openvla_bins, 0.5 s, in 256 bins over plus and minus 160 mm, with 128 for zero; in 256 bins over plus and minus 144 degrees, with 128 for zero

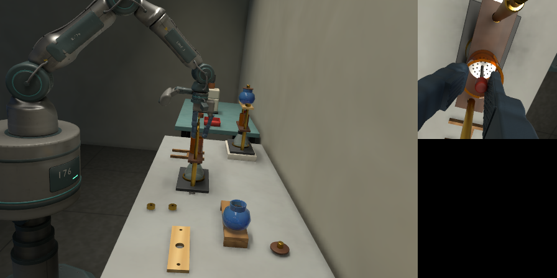R -53 -16 1275, -12 95 27, -99 -11 -5, 24. Base. Camera 557, 10 -95 -29

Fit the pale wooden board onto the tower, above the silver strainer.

130 94 115 128 128 128 182 128 128 128
